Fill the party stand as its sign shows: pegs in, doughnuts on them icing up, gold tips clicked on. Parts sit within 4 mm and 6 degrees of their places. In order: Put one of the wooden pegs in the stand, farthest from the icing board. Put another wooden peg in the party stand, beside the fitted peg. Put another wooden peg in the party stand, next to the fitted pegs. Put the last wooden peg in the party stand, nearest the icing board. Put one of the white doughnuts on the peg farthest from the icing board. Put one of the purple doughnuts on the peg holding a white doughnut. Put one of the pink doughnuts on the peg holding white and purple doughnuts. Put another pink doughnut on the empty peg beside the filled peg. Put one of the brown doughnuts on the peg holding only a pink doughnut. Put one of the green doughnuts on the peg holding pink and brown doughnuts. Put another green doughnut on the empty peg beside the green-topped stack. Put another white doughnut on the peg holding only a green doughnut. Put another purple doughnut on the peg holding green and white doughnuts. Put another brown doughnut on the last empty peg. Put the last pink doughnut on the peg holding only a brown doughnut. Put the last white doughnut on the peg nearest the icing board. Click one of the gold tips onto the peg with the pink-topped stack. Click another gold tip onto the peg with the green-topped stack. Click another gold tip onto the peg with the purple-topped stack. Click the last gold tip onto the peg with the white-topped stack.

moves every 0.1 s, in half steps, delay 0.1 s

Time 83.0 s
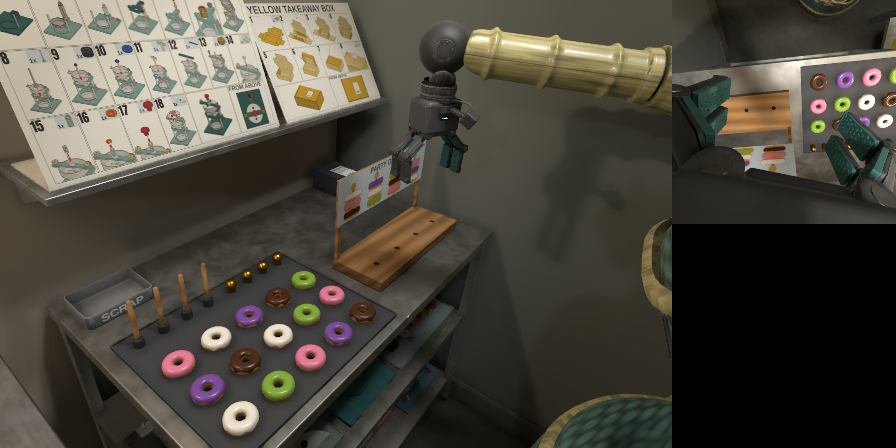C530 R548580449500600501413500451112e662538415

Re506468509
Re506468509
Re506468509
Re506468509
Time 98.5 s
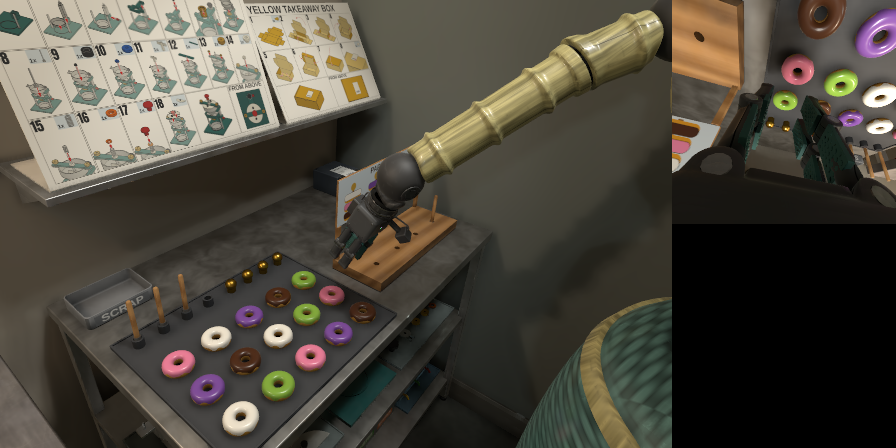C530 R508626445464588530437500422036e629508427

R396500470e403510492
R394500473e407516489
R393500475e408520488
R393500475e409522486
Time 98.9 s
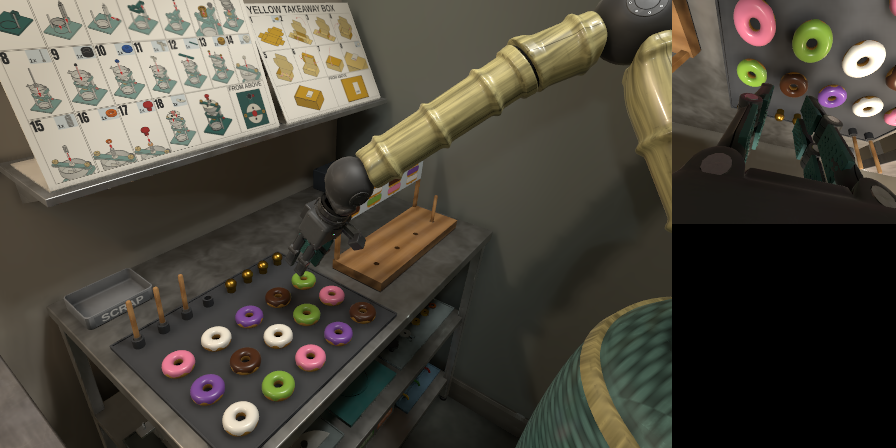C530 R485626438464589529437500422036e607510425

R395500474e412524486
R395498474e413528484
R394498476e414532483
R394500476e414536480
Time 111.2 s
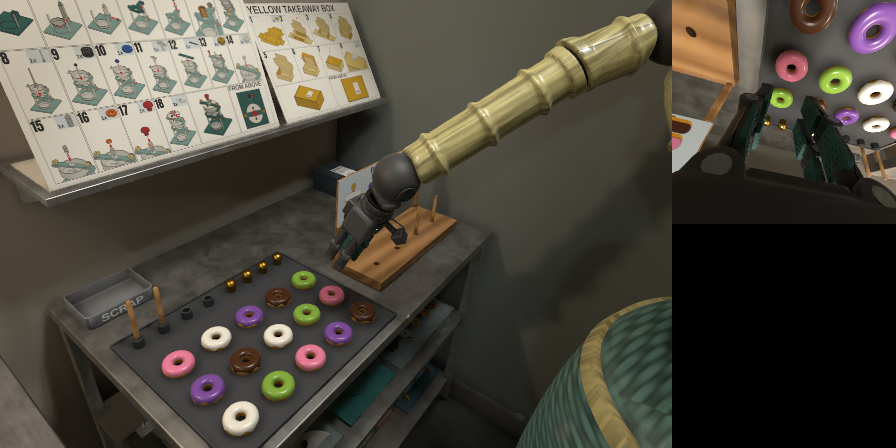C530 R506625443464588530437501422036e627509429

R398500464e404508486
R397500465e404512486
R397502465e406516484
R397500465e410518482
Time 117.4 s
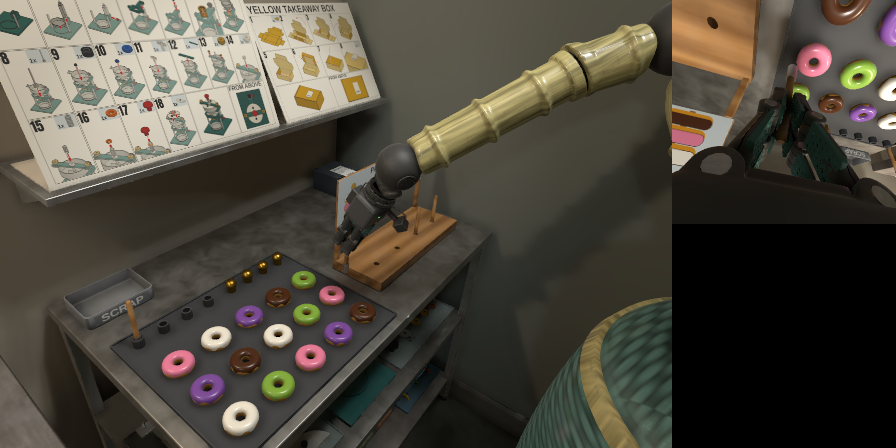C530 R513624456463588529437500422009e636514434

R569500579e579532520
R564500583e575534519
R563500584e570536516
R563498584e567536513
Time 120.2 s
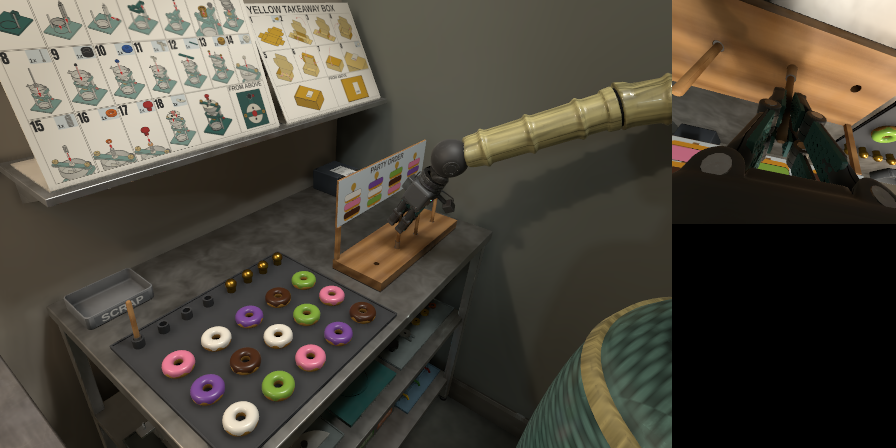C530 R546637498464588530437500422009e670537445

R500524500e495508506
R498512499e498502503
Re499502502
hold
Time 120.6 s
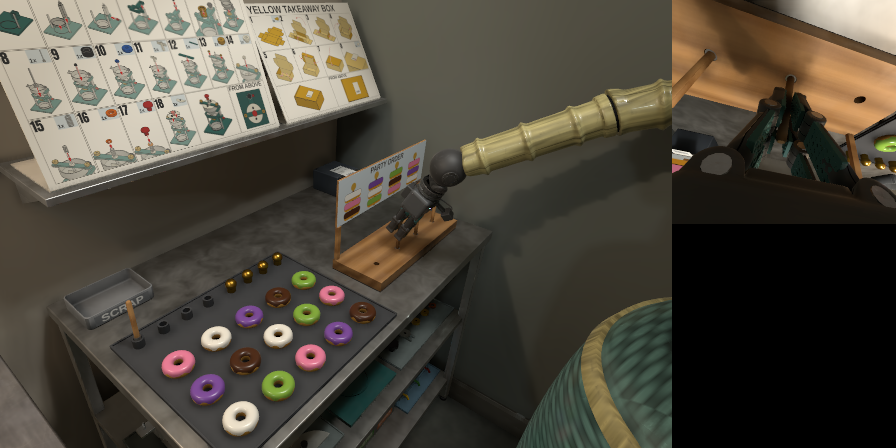C530 R546640498464588530437501422009e670537446

hold
R500508500499500502527
hold
hold
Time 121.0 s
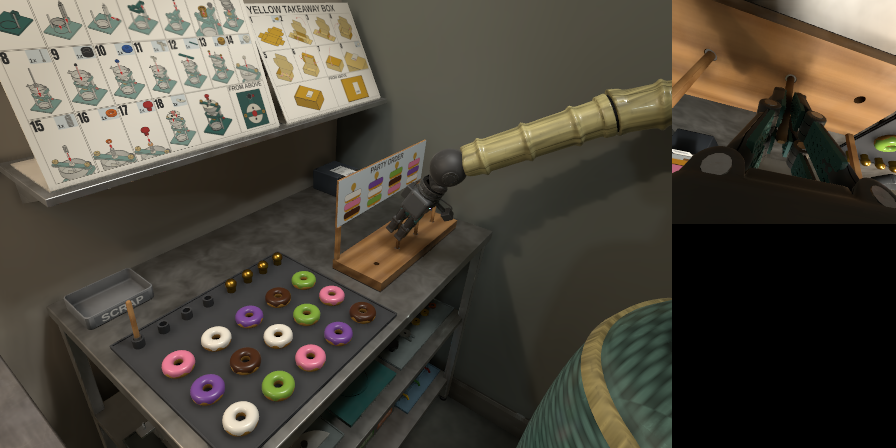C530 R546640498463588530437500422009e670538446

R498508499
hold
hold
hold
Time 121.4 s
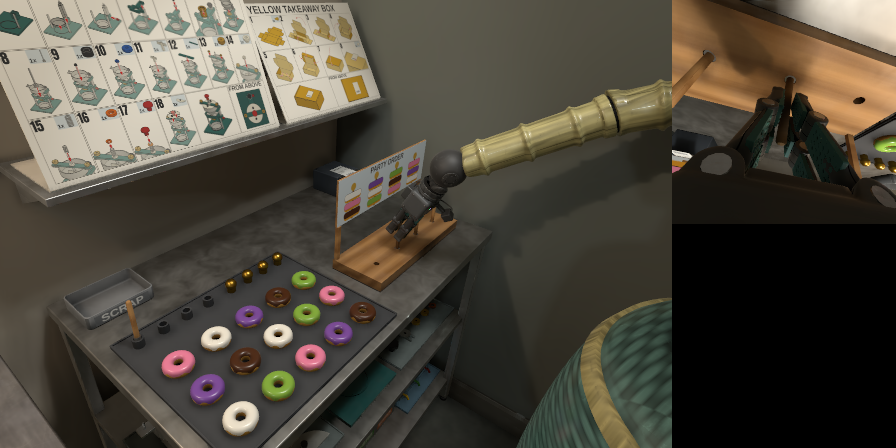C530 R546641498463588529437500422032e670538446

hold
R501494498
R507478493
R515456486
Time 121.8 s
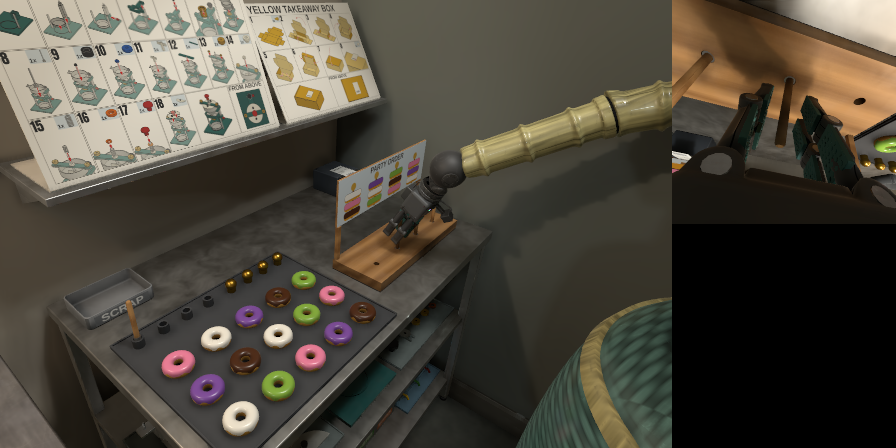C530 R546641498463588529437500422036e670538446

R518442478
R513442468e532480476
R492454450e508474479
R466468431e478464482
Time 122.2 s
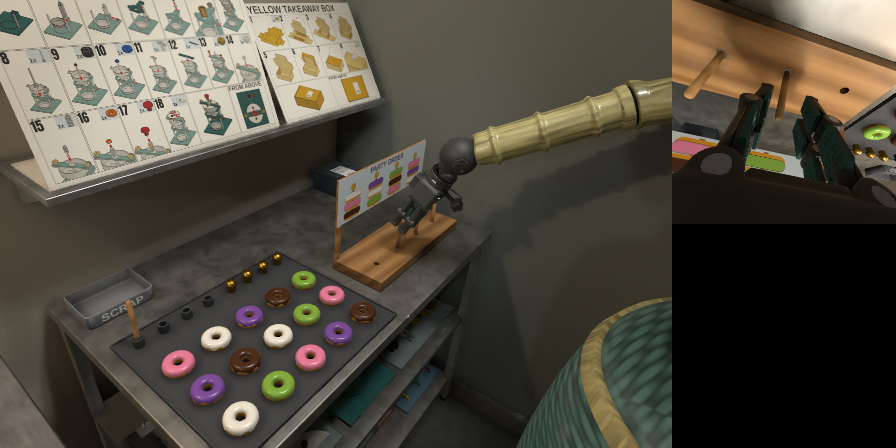C530 R550630493463588530437500422036e677534441

R445484419e451458487
R434494413e437456489
R434500413e428460490
R434500413498500499500e425460488
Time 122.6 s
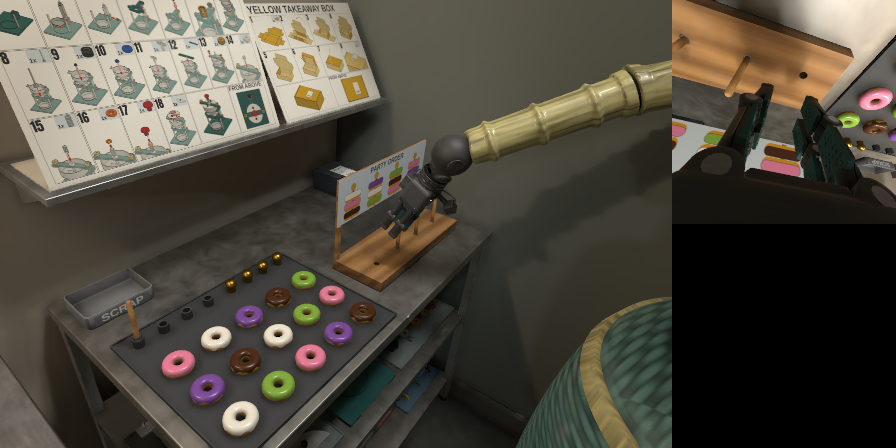C530 R539625476463588530437500422036e667525438

R434498413e423462484
R431500414e420464482
R428500419e414468483
R422500427e408474483
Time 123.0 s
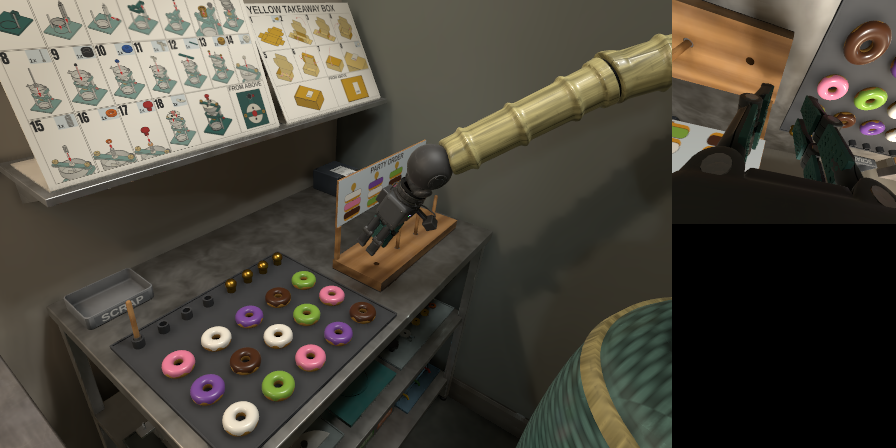C530 R524626457464588530437500422036e650516434

R416500432e404480483
R410500440e401486483
R406500449e400494485
R402500454e401500483
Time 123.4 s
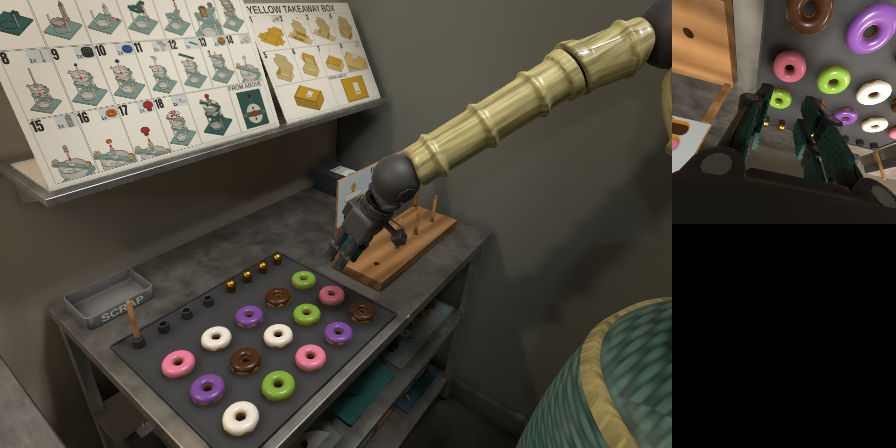C530 R506626442464588529437500422036e628511430

R401502456e404504483
R400500458e404508483
R399498459e406512479
R402500459e408516478
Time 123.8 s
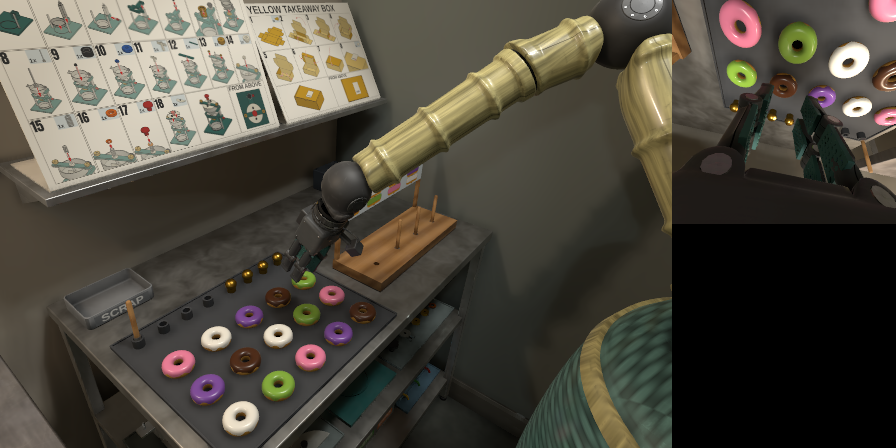C530 R481626432464589529437500422036e601512425

R402500459e411518476
R400500460e413522474
R399500459e414524473
R400500458e415528471
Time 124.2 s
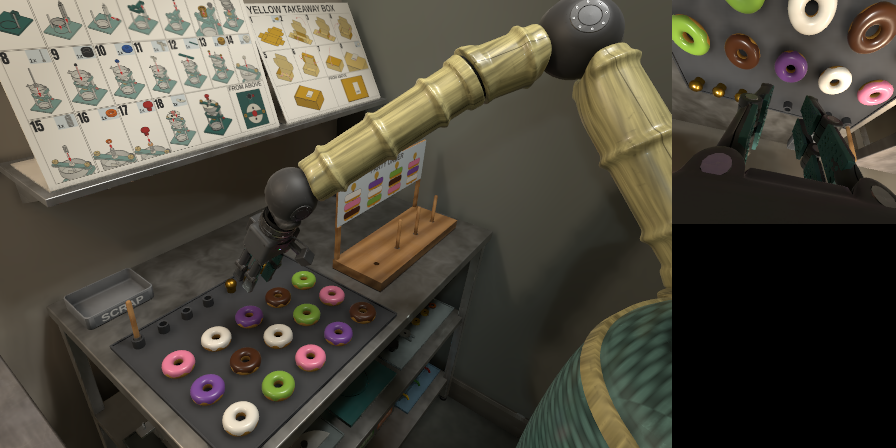C530 R459626423464589529437500422036e581517420

R402500459e418530470
R402500459502500501500e419534469
R400500460e419536466
R402500459e422540464
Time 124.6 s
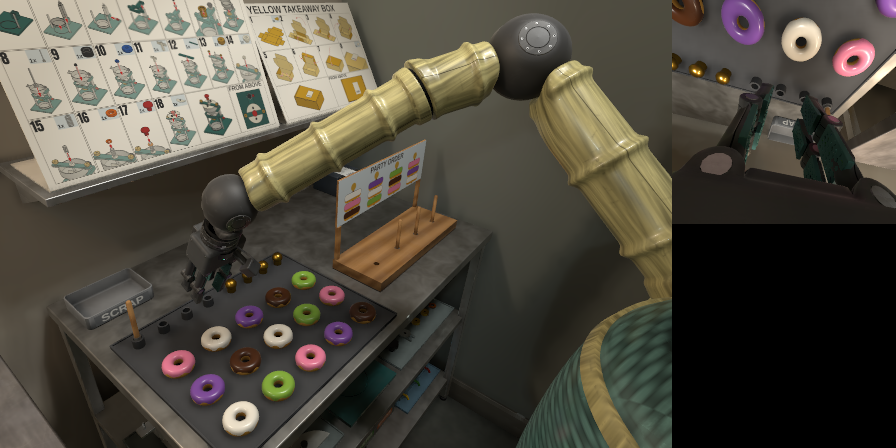C530 R436626414464589529437500422036e562525413

R406498462e428540463
R416500466e437540464
R437498474e452530471
R460500484
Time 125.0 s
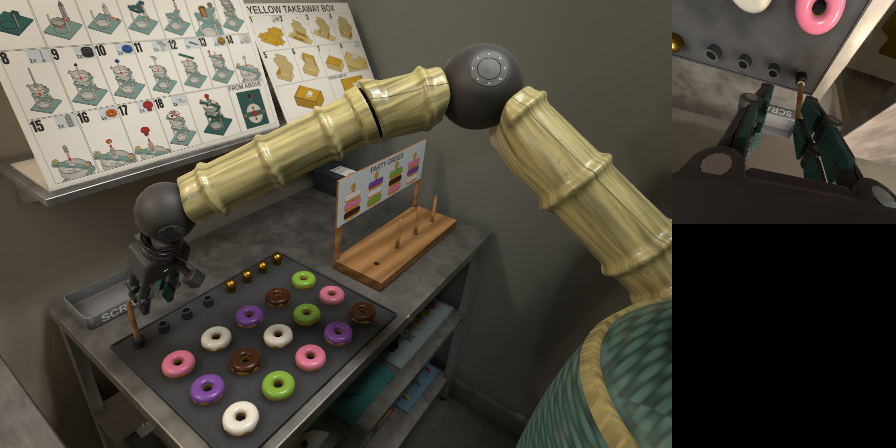C530 R417626405464589529437500422036e548534405

R482498494
hold
hold
hold
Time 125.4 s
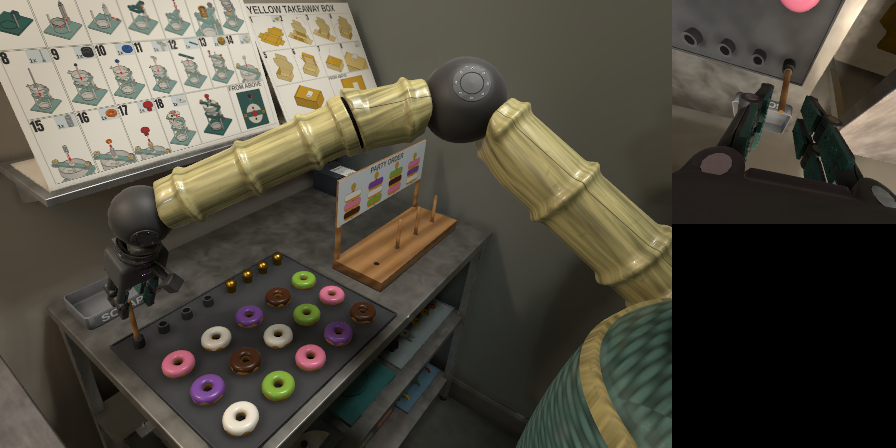C530 R413626404464588530437500422036e546535404

hold
hold
R502500501
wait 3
R493518507
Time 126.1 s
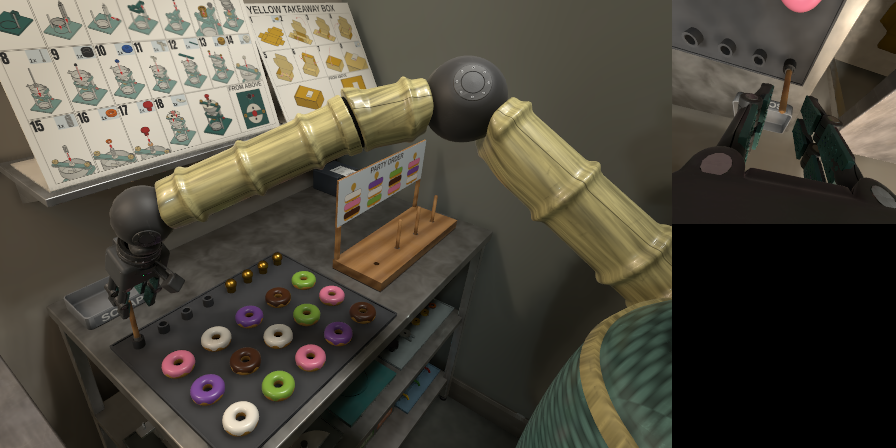C530 R413626404464588530437500422036e546535404

R485536514
R481548516
R479548515e479538509
R483540513
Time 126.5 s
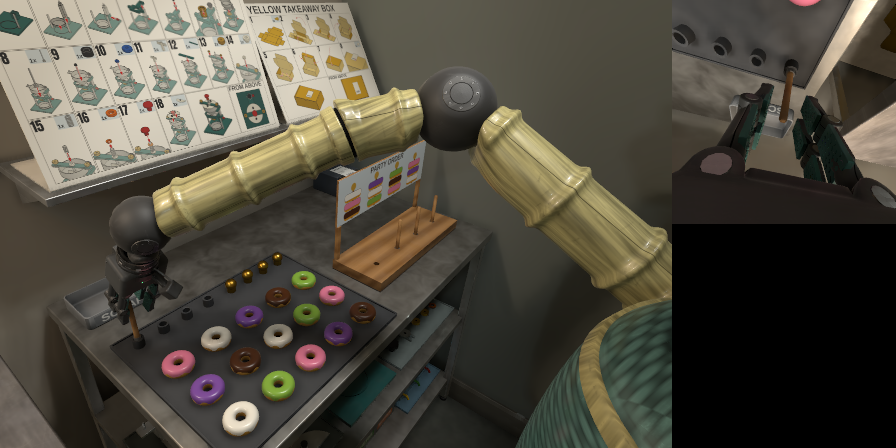C530 R410633407464588530437500422036e543539404

R487528511
R495514504
hold
hold
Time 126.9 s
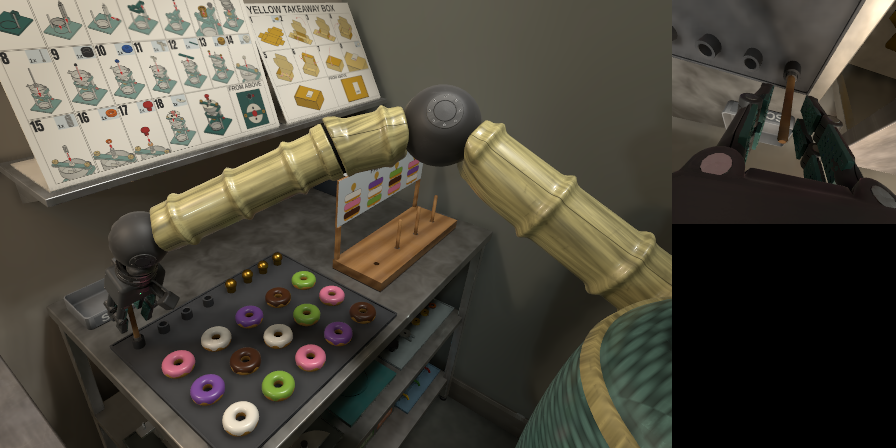C530 R408639409464588530437500422036e540545406

R500498500500500500464
hold
hold
hold
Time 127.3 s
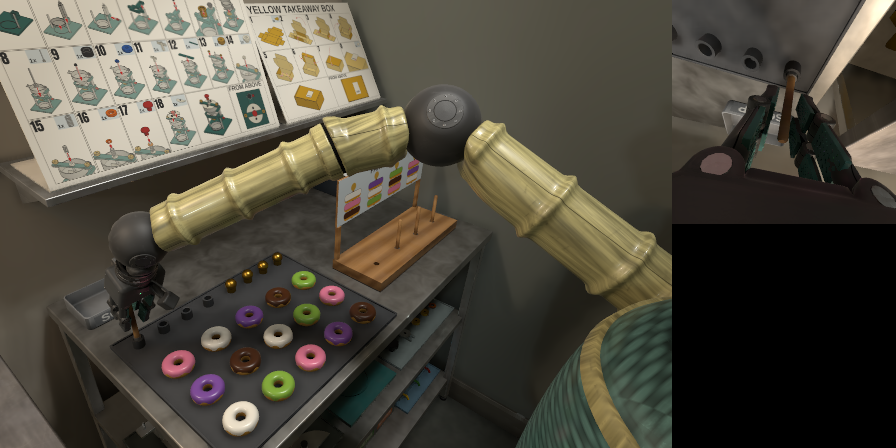C530 R408639409464588530437500422009e540545406

hold
hold
R501496498
R501482498
R502464501
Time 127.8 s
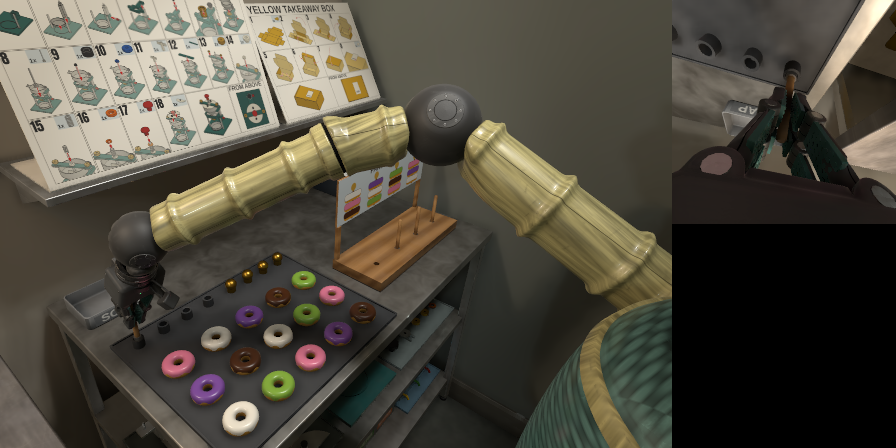C530 R408638409464588530437500422009e540544405

R509446504
R520436510e531470512
R549442521e552458527
R575462532e570448536
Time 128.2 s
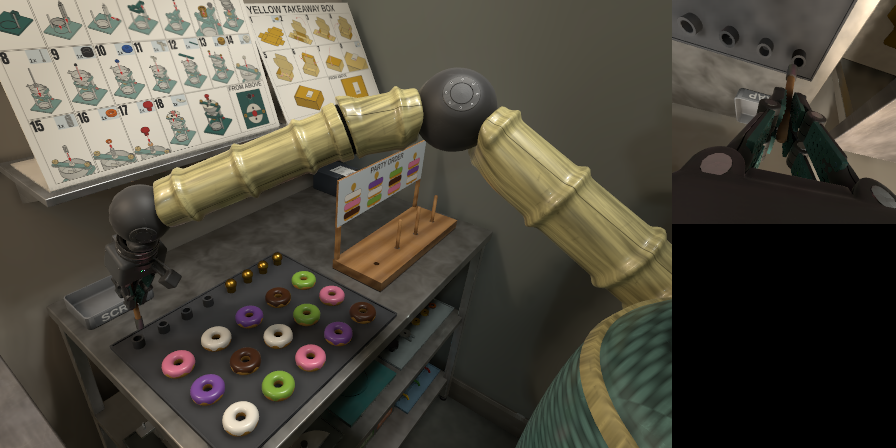C530 R411627410464588530437500422009e544539406

R591478538e578448539
R597492540e581454541
R598498541e581460541
R600500542e582464537
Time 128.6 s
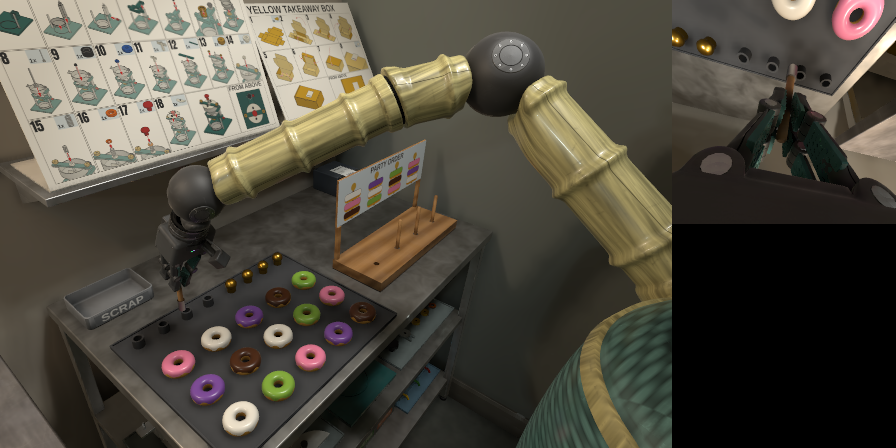C530 R434622420463588530437500422009e565525416

R600502542e581468534
R598500541e583470532
R598500541e585474532
R598500541e587478530
